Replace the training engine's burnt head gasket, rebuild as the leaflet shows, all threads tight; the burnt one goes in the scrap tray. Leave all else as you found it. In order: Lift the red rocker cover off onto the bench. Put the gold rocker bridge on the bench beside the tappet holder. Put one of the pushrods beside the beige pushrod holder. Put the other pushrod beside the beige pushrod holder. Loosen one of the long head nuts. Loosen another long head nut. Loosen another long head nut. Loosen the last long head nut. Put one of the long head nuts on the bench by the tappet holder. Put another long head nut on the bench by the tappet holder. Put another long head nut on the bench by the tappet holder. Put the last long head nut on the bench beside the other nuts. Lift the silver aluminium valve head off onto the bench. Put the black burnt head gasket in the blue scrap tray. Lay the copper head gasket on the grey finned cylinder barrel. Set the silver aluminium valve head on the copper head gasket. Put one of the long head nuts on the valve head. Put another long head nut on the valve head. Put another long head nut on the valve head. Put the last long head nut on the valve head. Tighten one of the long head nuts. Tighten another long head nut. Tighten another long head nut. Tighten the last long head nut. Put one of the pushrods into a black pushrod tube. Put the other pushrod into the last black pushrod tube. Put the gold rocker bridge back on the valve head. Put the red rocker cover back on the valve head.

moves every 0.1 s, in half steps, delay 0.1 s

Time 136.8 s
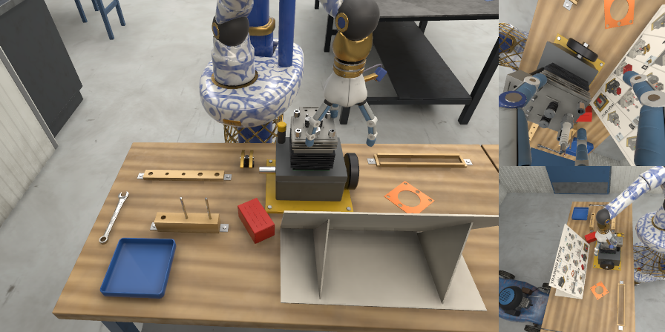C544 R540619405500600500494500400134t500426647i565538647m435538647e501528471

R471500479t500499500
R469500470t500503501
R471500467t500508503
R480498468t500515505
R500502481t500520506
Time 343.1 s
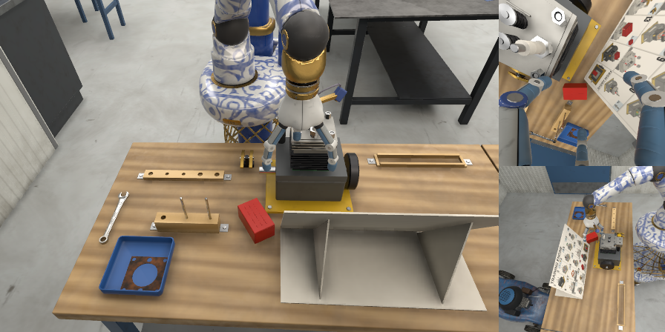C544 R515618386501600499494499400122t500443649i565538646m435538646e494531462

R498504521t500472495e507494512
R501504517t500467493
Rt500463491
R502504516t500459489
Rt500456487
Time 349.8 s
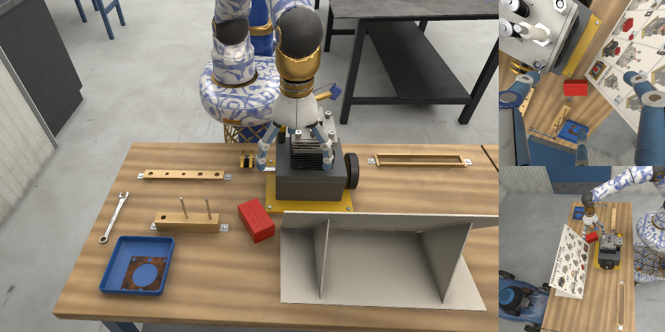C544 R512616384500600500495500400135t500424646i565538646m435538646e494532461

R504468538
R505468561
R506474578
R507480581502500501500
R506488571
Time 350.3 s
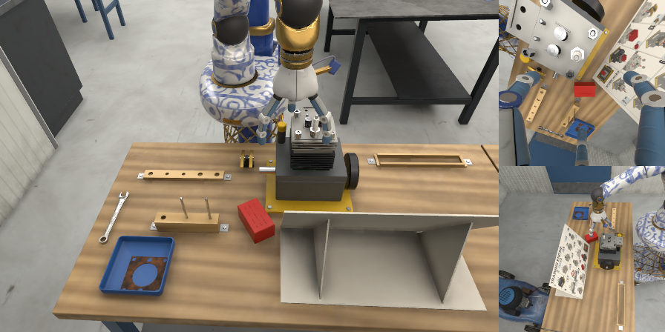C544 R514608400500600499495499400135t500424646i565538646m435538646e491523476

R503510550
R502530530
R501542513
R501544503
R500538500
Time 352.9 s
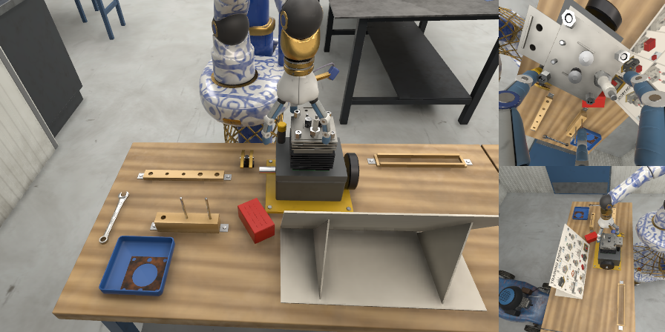C544 R516619406500600500495500400138t500421645i565538646m435538646e492522476

R521498464t500509503
R512498467t500514504
R493500486t500515504
R483500508t500504501
R476500525t500499500
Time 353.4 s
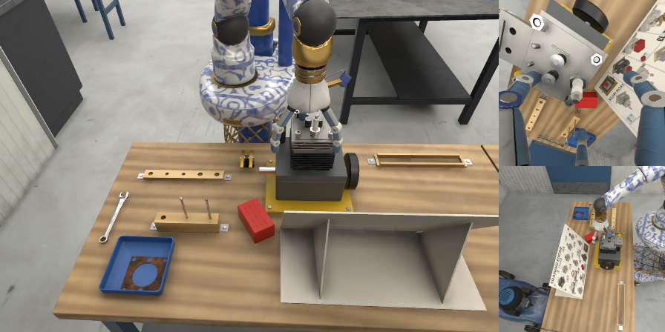C544 R520619400500600500494500400134t500426647i565538646m435538646e495526471

R474500533
R477500535t500493498
R488500533t500487497
R506500516t500485497
R519500493t500492498
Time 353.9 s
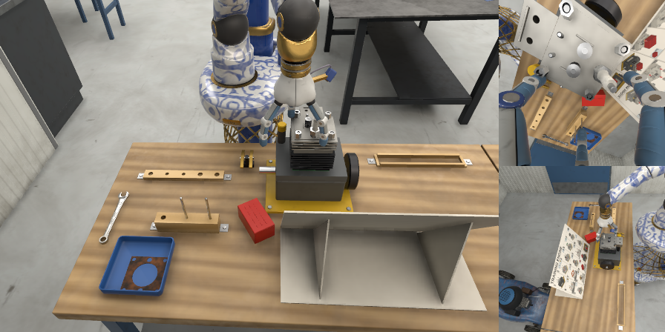C544 R514619407500600500495500400133t500428647i565538646m435538646e491522477

R524500475t500500501
R526498467t500503501
R523498465t500509502
R512500467t500515504
R493502486t500515504
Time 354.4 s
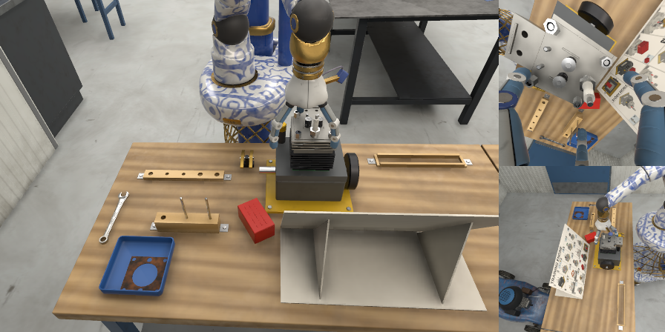C544 R521619401500600500495500400139t500419645i565538646m435538646e495526471

R483500508t500504501
R476498525t500499500
R474498533t500497499
R477500535t500493499
R488500533t500488498
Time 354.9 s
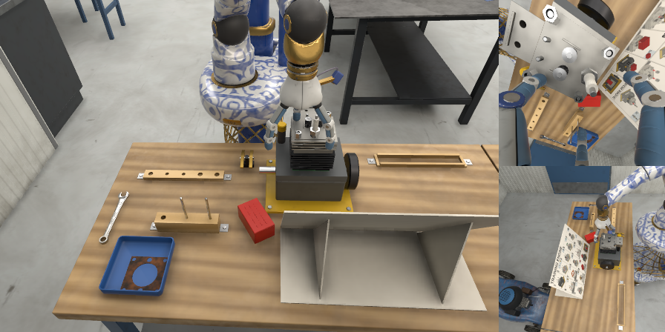C544 R516619403500600500494500400128t500435648i565538646m435538646e492523474

R506500516t500485497
R519500493t500491497
R524500475t500499500
R526500467t500503501
R523498465t500509503
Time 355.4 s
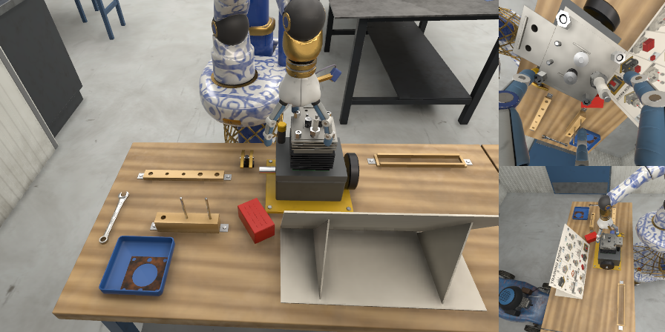C544 R518619404500600500495500400142t500414643i565538646m435538646e493524473

R512500467t500515504
R493500486t500516505
R483498508t500505501
R478498526t500499500
R474500533t500496499
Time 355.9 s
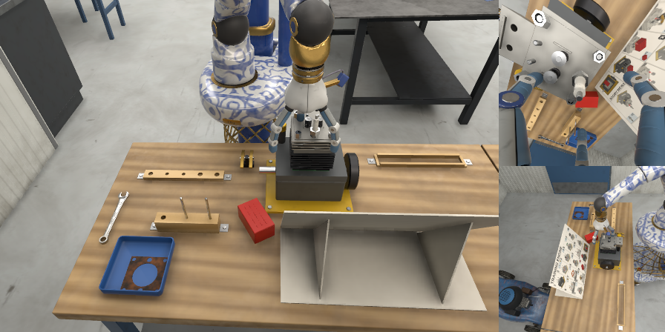C544 R519619401500600500495500400132t500428647i565538646m435538646e494525472

R477500535
R486502532t500487497
R497500522t500484496
Rt500491498
Rt500500501
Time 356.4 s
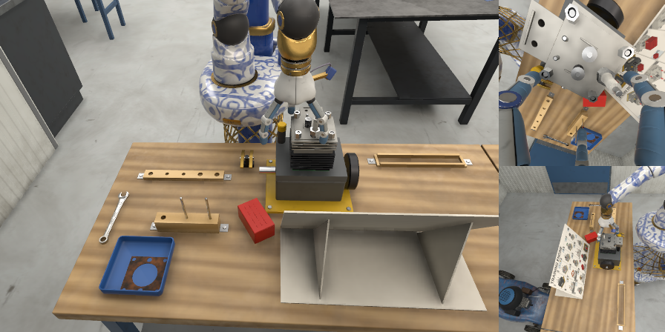C544 R515619408500600500495500400136t500423646i565538646m435538646e491522477

Rt500503501
R503500499t500504501
R508500496
R517500489
R523500477
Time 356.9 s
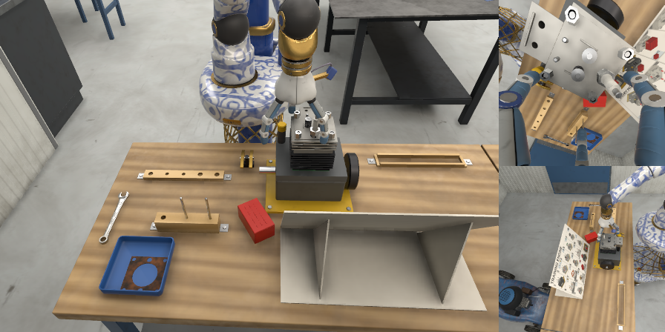C544 R515619407500600500495500400136t500424646i565538646m435538646e491522477

R527498465
R524498463t500506502
R515498467t500514504
R494500484t500516505
R481500507t500506501
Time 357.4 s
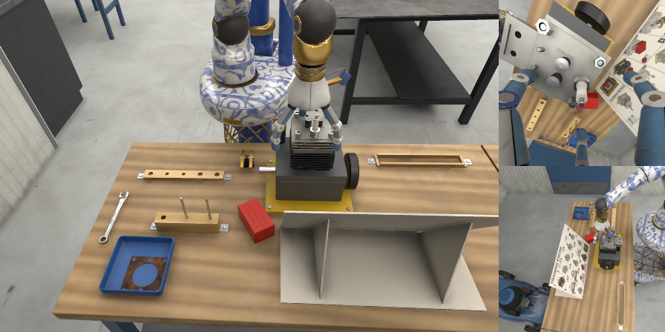C544 R521619400499600500495500400137t500422646i565538646m435538646e495526471

R476500525t500499500
R474498533
R479500536t500493498
R488500533t500487497
R506500516t500483496
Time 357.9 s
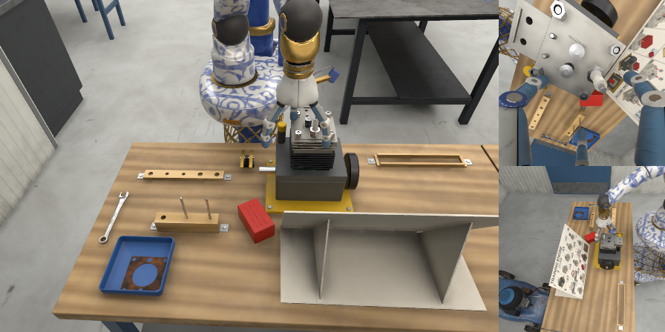C544 R515619405500600500494500400127t500437649i565538646m435538646e491523476

R518500495t500491498
R524502475t500500501
R525500466t500503501e522518474
R523498465t500508502
R514498468t500514504
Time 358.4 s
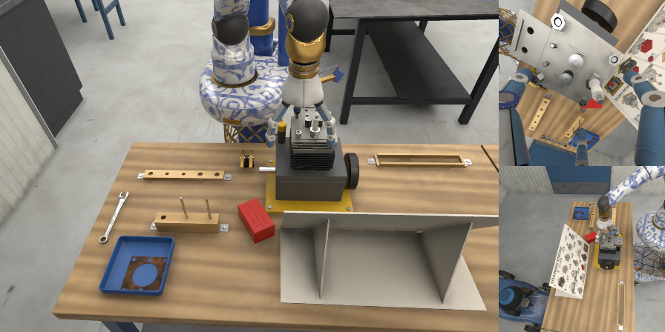C544 R519619404500600500495500400142t500413643i565538646m435538646e494524474

R493500486t500515504
R481500507t500505501
R476498525t500499500
R474498533
R477500535t500493499
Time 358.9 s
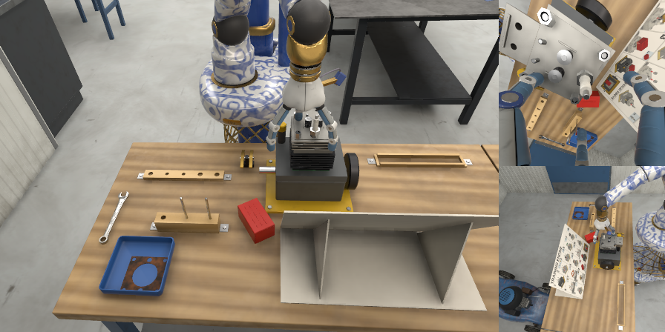C544 R517619402500600500494500400129t500433648i565538646m435538646e493523475

R488502533t500487497
R505500518t500483496
R518500495t500490497
R524500475t500499500
R526500467t500503501
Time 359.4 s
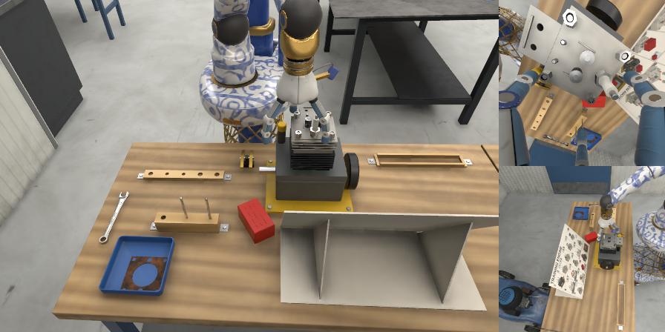C544 R516619407500600500495500400138t500421645i565538646m435538646e492522477

R523498465t500509503
R511500469t500513504
R493502486t500515504
R484500506t500505501
R476498525t500499500
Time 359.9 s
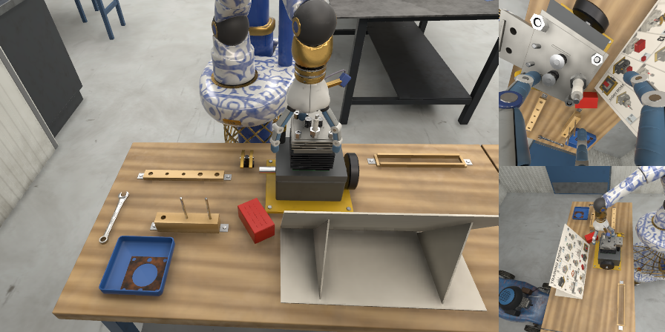C544 R520619400500600500494500400134t500426647i565538646m435538646e495526471

R474498533
R477500535t500493498
R488500533t500486497
R505500518t500483496
R518500495t500491498
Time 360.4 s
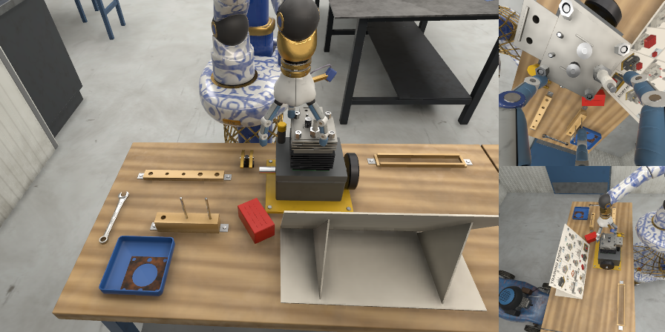C544 R515619407500600500495500400135t500425647i565538646m435538646e492522477

R524502475t500500501
R526500467t500503501
R523498465t500508502
R512500467t500514504
R493502486t500515504
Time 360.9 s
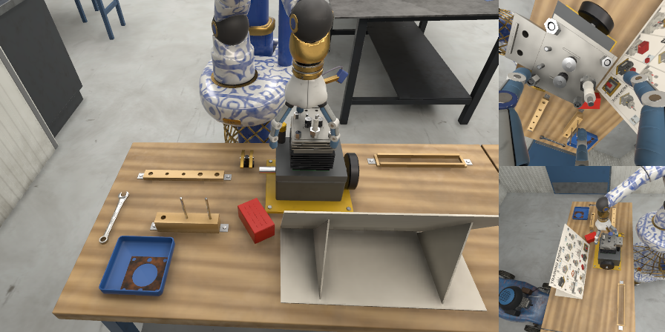C544 R520619402500600500495500400142t500414643i565538646m435538646e495525472

R481500507t500505501
R476498525t500499500
R474498533
R480500535t500493499
R487500534t500487497
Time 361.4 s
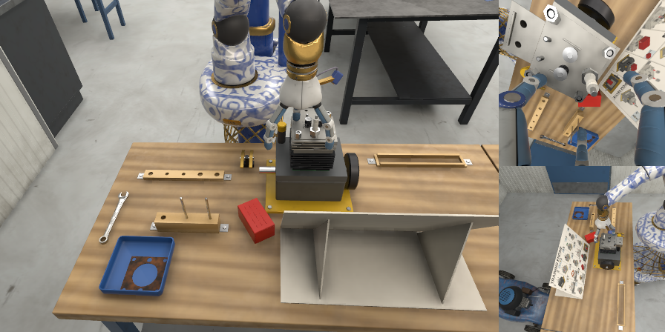C544 R516619404500600499494499400127t500437649i565538646m435538646e492523476

R497500522t500484496
hold
Rt500499500
Rt500503501
R502498501
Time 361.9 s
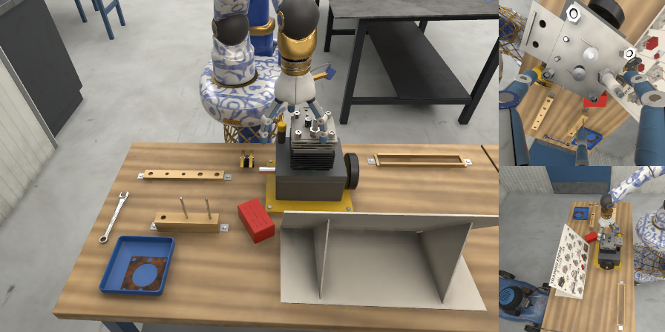C544 R514619408500600500495500400137t500421646i565538646m435538646e491522478

R509498494
R516498487
R523500477
R526500467t500502501
R522500462t500507502
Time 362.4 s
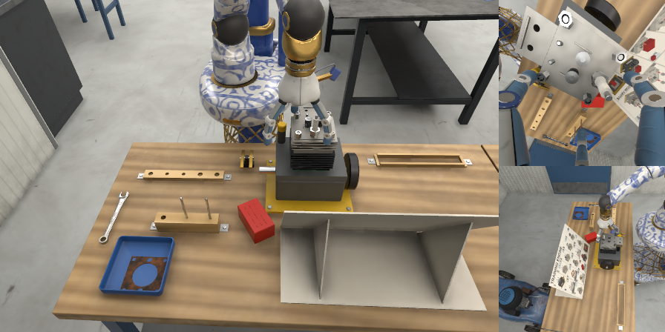C544 R517619406500600500495500400139t500419645i565538646m435538646e493523475

R512500467t500513504
R489504483t500515504
R475500502t500505501
R478498519t500499500
R491498528
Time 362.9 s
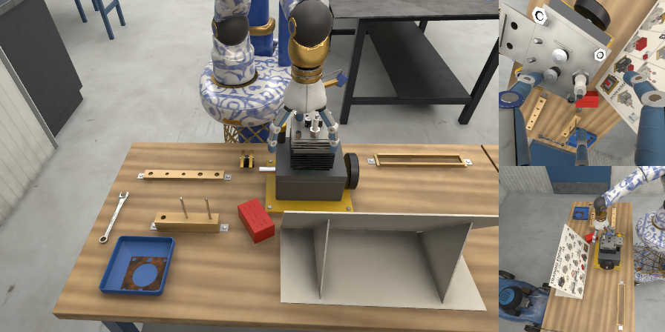C544 R518619400500600500495500400133t500428647i565538646m435538646e494525471

R501500532t500496499
R502502533t500491498
R499504531t500484497
R500506526t500477496
R497506522t500471494
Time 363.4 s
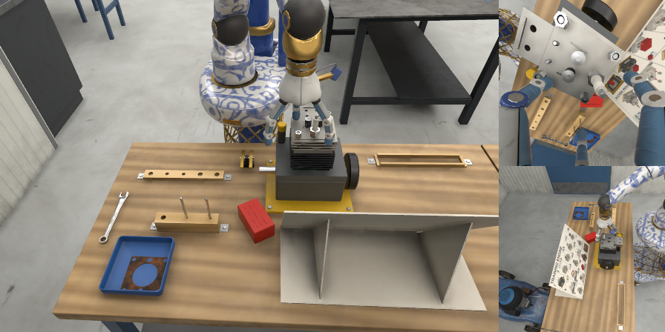C544 R517618405500600500494500400122t500444649i565538646m435538646e492523476

R495506518t500465492
Rt500461490
Rt500457488
Rt500455486
R498506521t500454485
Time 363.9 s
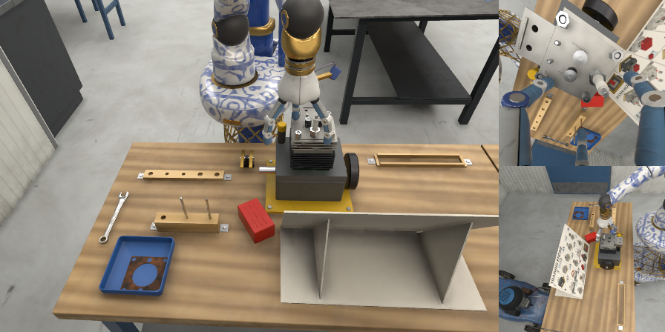C544 R516618405501600499493499400122t500444649i565538646m435538646e492522477

Rt500453484
R496506524t500453483
R494506524t500452481
R491506525t500452481
R492506526t500452482
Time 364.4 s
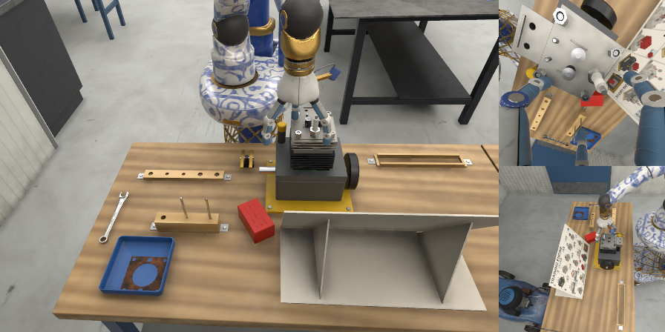C544 R515618405500600499493499400125t500440648i565538646m435538646e491522477

R496504524t500453482
R496500502t500507504
R491502492t500525513
R492498490t500527513
R497490479
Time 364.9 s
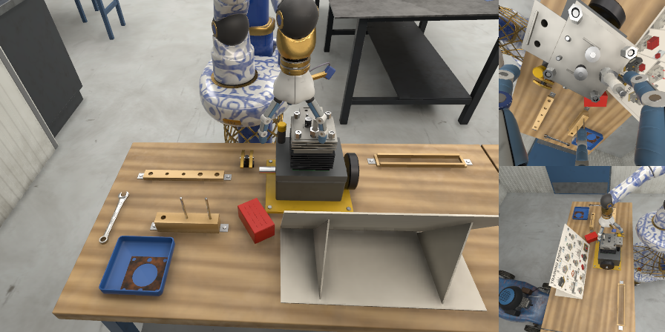C544 R514619408500600500495500400142t500408640i565538646m435538646e491522478

R501486472t500507502
R502490479t500503501
hold
hold
hold
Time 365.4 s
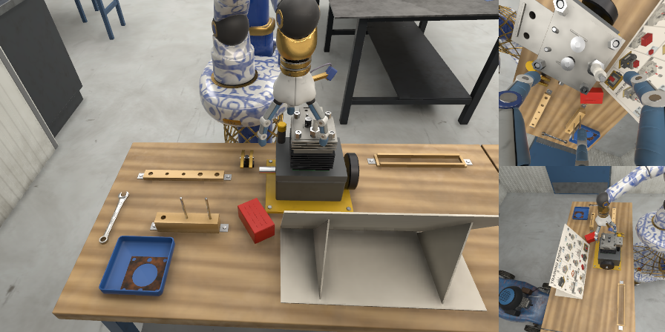C544 R514617403500600500495500400135t500424646i565538646m435538646e491523475

R500488500
R498476499500498500500
R491472496500494500500
R483478493500490500500t500502500i497498500m503498500
R478492490500488500500t500508500i492495500m508495500
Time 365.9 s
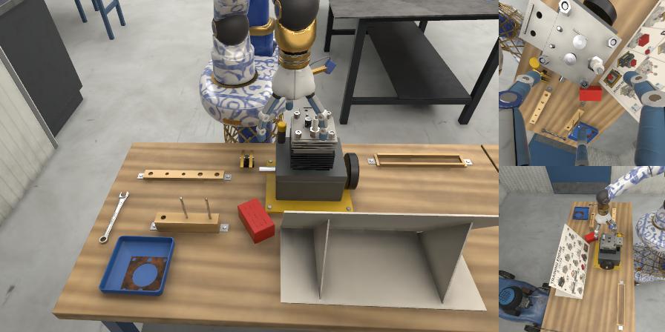C544 R512612403500600500497500400135t500425647i565538646m435538646e491522476

R476504489500486500500t500511500i489494500m511493500
R474512488500486500500t500510500i489494500m511494500
R476514489500486500500t500507500i489494500m511494500
R476514489500486500500t500505500i489494500m511494500
R478514490500486500500t500505500i489494500m511493500
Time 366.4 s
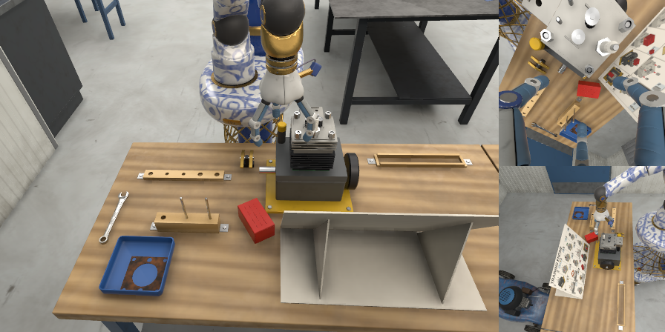C544 R506615400500600500511500401099t500439647i548528646m452528646e488523474

R475514491499486502500t500507500i489494500m511493500
R475516491499486502500t500508500i489494500m510494500
R476514489500486500500t500509500i490494500m510494500
R476514489500486500500t500509500i490494500m510494500
R478514490498486499500t500510500i490494500m510494500
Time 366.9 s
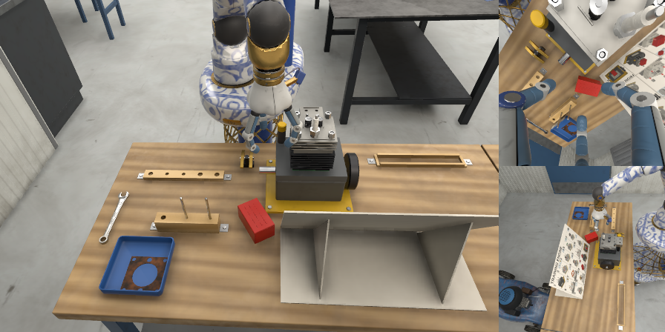C544 R499618397500600500524500403068t500451647i533519646m467519646e487524471

R477514492500488500500t500512500i490494500m510494500
R476514489500488500500t500512500i490494500m510494500
R476514489500486500500t500512500i490494500m510494500
R476514489497486501500t500512500i490494500m510495500
R476514489499486502500t500512500i496497500m504498500
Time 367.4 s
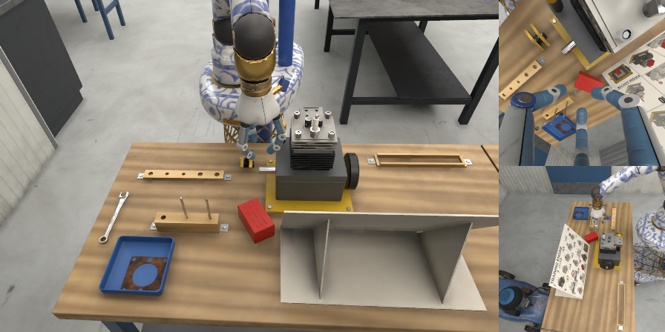C544 R494622394500600500535500406037t500467647i520512647m480511647e485526468

R476516489500486500500t500512500i496498500m504498500
R476516489500486500500t500504498i494496497m506496497
R475514491500486500500t500517491i476486485m524486485
R478512490500486500500t500504500i500500501m500500501
R478514490500488500500t500509497i491495495m509495495
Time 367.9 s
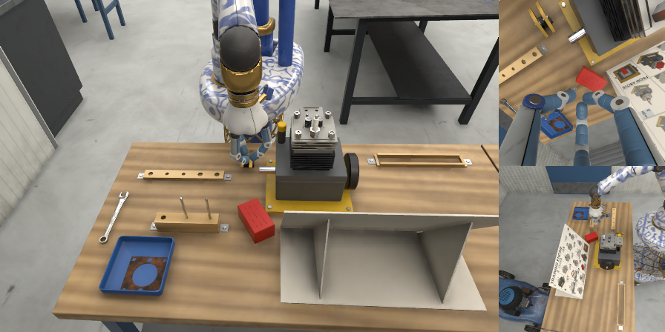C544 R487626391500600500547500412001t500487642i506502641m494502641e482528464

R478514490499486502500t500519489i476488480m524488480
R475514491499486502500t500497502i507505503m493505503
R475514491498486499500t500493505
R476514489498486499500t500493505i510507505m490507505
R476514489500486500500
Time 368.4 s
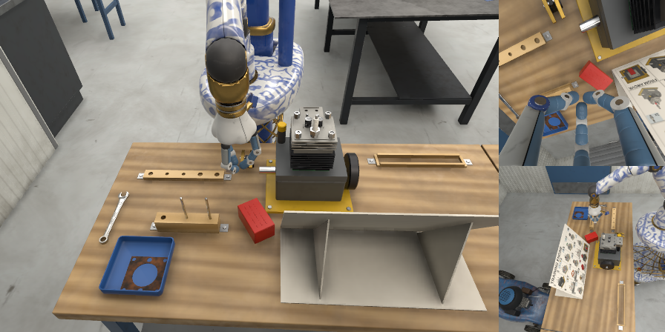C544 R481630389500600500557500418012t500485645i512507645m488507645e480529462

R478514490500488500500e497510486
R476516489500488500500i500501501m500501501
R476514489499486502500
R476514489499486502500
R478514490500486500500
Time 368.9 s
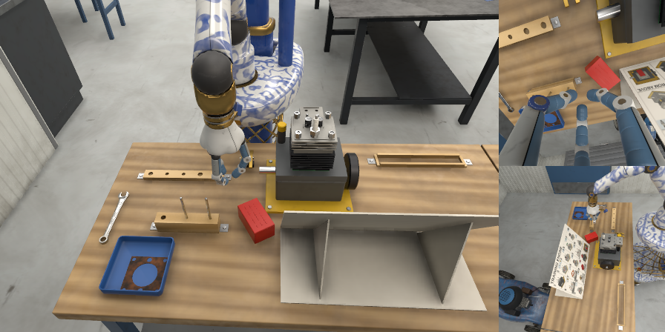C544 R475634386500600500567500425018t500483647i515509647m485509647e478532458

R478514490500486500500
R475514491500486500500
R475514491498486499500
R476514489497488501500
R476514489499486502500
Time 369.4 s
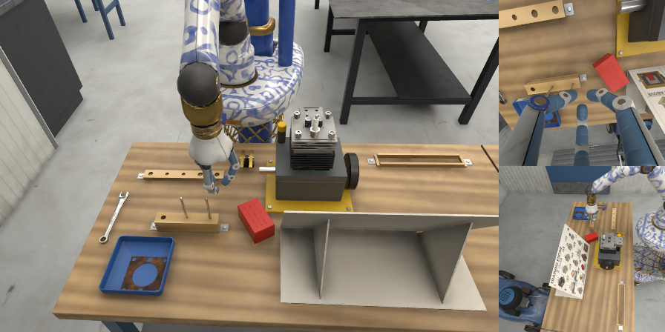C544 R469637384501600500576500435018t500483647i515509647m485509647e474535455

R476514489500486500500
R478514490500486500500
R479512491500488500500
R483510493500490500500
hold
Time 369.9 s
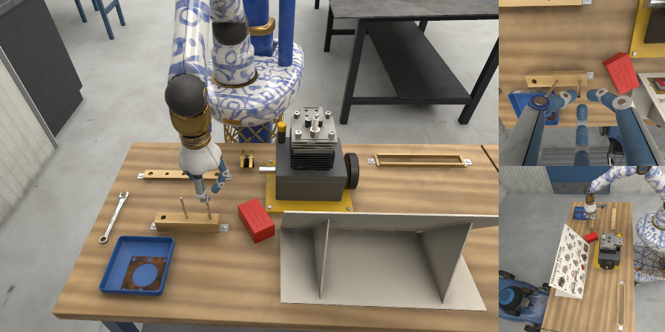C544 R463641381500600500583500444018t500483647i515509647m485509647e471538451

hold
R500500500
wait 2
R498504499
R498512499
R498520499
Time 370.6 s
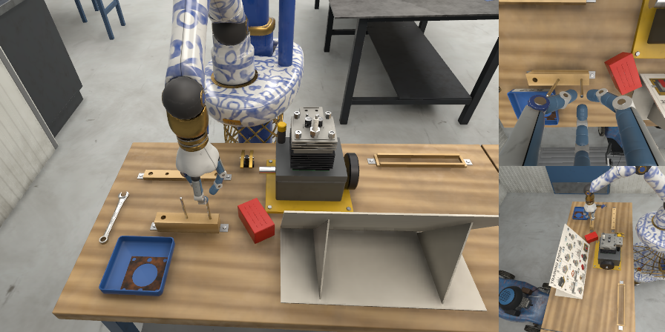C544 R463642381500600500584500445018t500483647i515509647m485509647e470539451

R498524499
R498522499
R500516500
hold
R500502500
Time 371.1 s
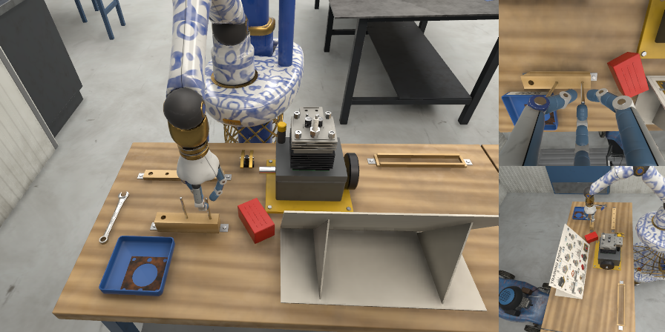C544 R462647380500600500584500445018t500483647i515509647m485509647e470541449

hold
Rt500506500i495497500m505497500
hold
Rt500506500i495497500m505497500
Rt500506499i495496499m505496499
Rt500506499i495497499m505496499
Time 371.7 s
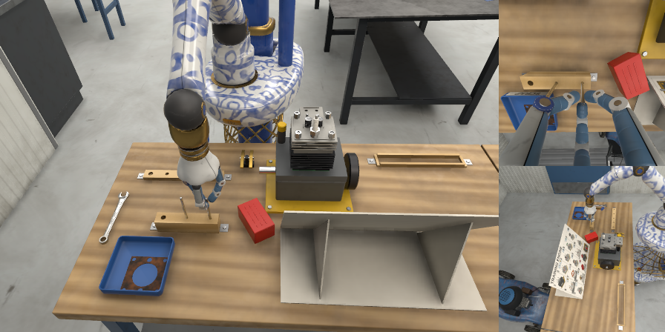C544 R462648380500600500584500445008t500489647i510506647m490506647e469541448

Rt500505500i495497500m505497500
Rt500503498i495497497m505497497
Rt500507495i489493492m511494492
Rt500512492i483490487m517491487
hold
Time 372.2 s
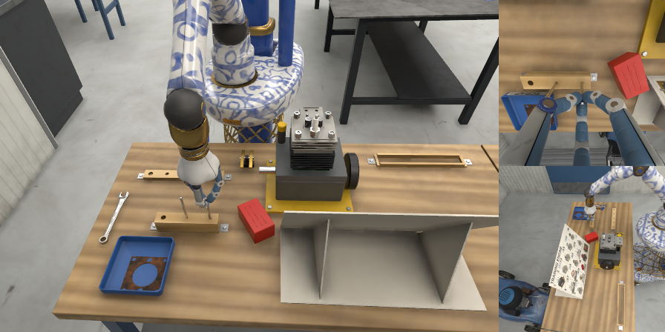C544 R462647380500600500584500445001t500492647i508504647m492504647e469541449

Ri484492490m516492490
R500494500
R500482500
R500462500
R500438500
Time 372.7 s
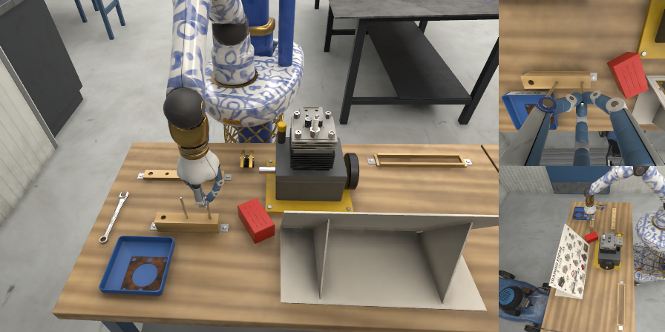C544 R462646380500600500584500445000t500492646i507504646m493504646e470541449

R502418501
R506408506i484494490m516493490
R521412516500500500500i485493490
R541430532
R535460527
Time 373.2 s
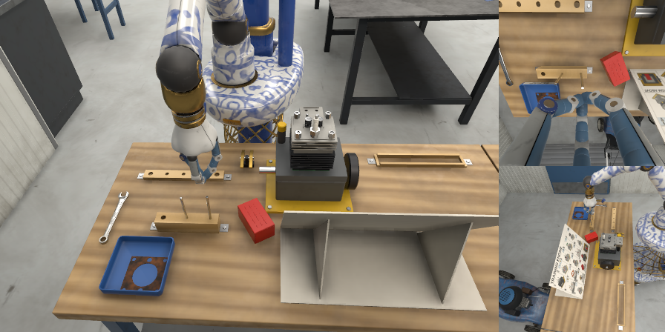C544 R464626382500600499583500445000t500496644i507503646m494504646e471533457

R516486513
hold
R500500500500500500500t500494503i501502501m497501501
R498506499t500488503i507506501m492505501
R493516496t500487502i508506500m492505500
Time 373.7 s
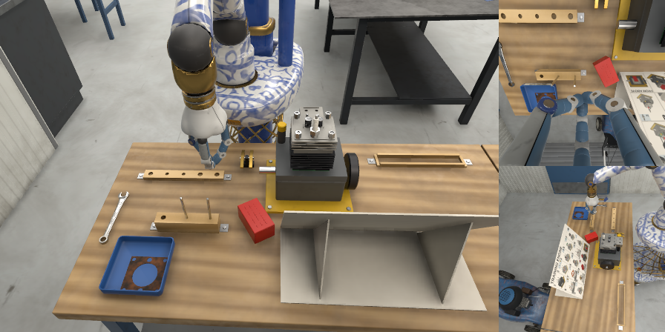C544 R469621385500600499583500445000t500495644i508503646m493504646e473530462

R487538491
R481558485i503502500
R478570483t500499500i501500500m499500500
R478572483t500501500
R482558488500500500500t500501500
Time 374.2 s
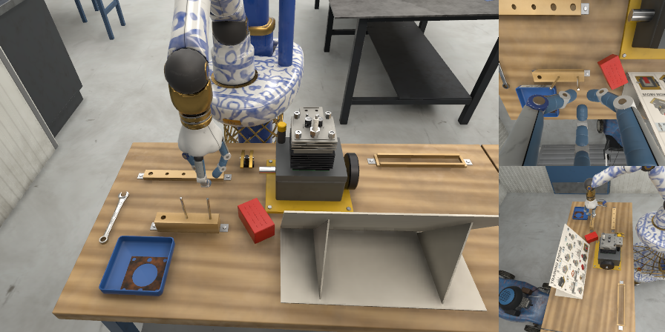C544 R465632382500600500584500445019t500482646i515509646m485509646e471534456

R487540491
R493520496
hold
hold
hold
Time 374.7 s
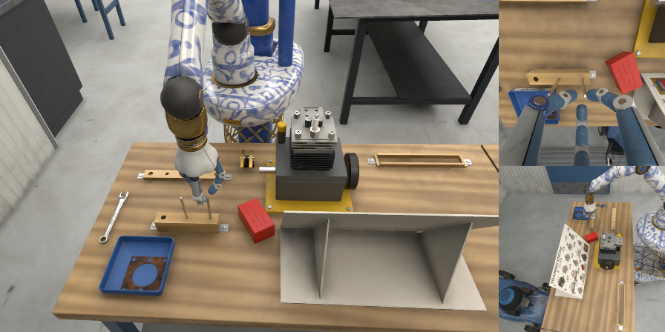C544 R462641380500600500584500445018t500483646i515508646m485508646e469539451

R502504501
R502512501
R502520501
R500524500
R501522498
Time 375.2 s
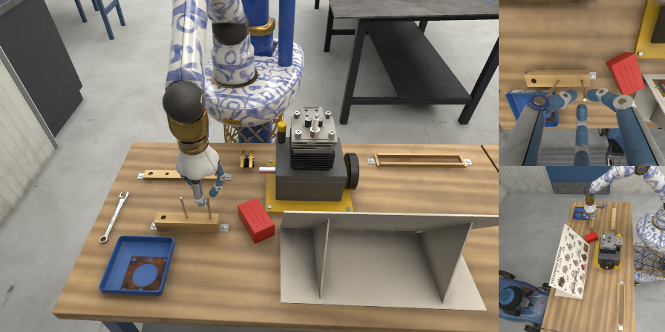C544 R462644380500600500584500445018t500483646i515508646m485508646e469540450

R500516500
hold
hold
hold
Rt500505500i496498500m504498500
hold
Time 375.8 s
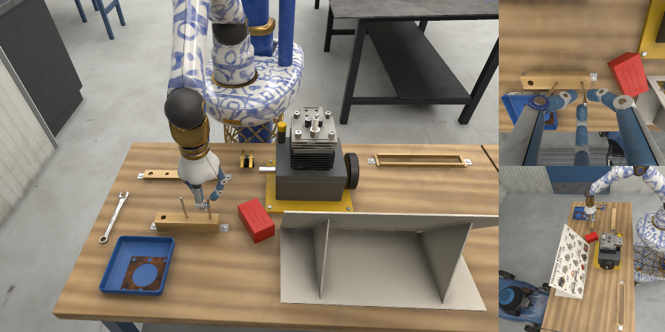C544 R462647380500600500584500445018t500483646i515508646m485508646e469541449

Rt500505500i496498500m504498500
Rt500505500i496498500m504498500
Rt500505500i496498500m504498500
Rt500505500i496498500m504497500
Rt500505500i499500500m500500499
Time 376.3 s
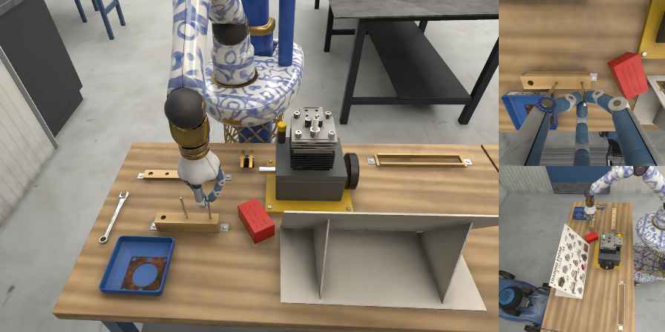C544 R462647380500600500584500445004t500492647i510505647m491505647e469541449

Rt500501499i496498498m504498498
Rt500505496i490495494m510495494
Rt500509494i484491490m516491490
Rt500510493i484491489m516491489
Rt500509494i484493490m516493490
